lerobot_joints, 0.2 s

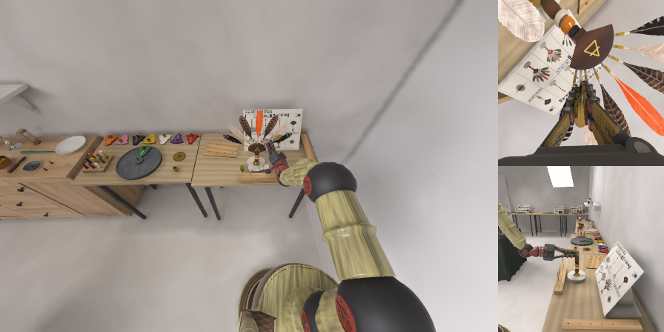R joints -12 8 72 69 -10 -52 48, 784 203 228, 93 34 -14, -17 72 67, 5. Torso joints 255. Base. Camera 52 206 940, 61 11 -79, 17 -98 0
{"j1.pos": -12.1, "j2.pos": 7.8, "j3.pos": 72.4, "j4.pos": 69.3, "j5.pos": -10.3, "j6.pos": -52.0, "j7.pos": 48.0, "grip.pos": 4, "t1.pos": 255.5, "forward.pos": 0.0, "left.pos": 0.0, "turn_left.pos": 0.0}

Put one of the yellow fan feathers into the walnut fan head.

{"j1.pos": -13.3, "j2.pos": 9.0, "j3.pos": 72.7, "j4.pos": 68.5, "j5.pos": -8.7, "j6.pos": -52.7, "j7.pos": 47.0, "grip.pos": 0, "t1.pos": 255.4, "forward.pos": 0.1, "left.pos": 0.0, "turn_left.pos": 0.0}
